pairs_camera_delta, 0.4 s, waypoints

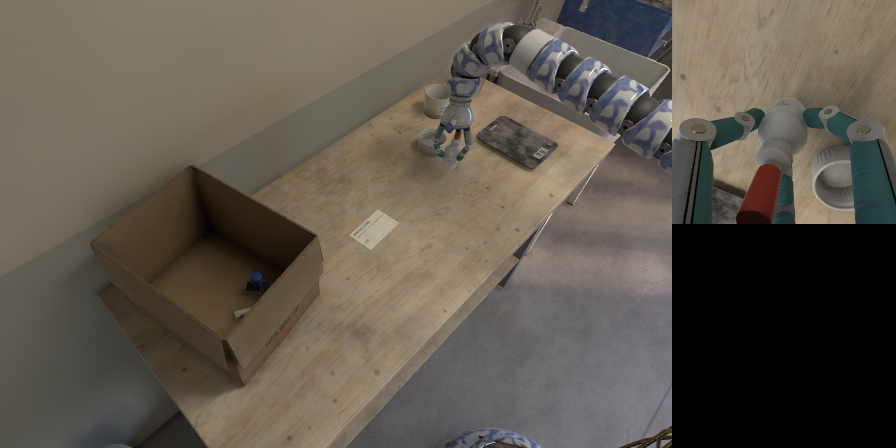R 340 -209 1297, 2 80 60, -55 -50 67, 39, tips 0 -29 146, 25 14 146, -21 12 146. Camera 1871, 1 -63 -78

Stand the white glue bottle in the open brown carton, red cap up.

position x=-164 y=+3 z=-65 rotation rx=-4.8 ry=+1.5 rz=+11.7 grip=-15 thumb thumb_x=+0 thumb_y=+12 thumb_z=-4 index index_x=-15 index_y=-8 index_z=-6 middle middle_x=+15 middle_y=-8 middle_z=-7
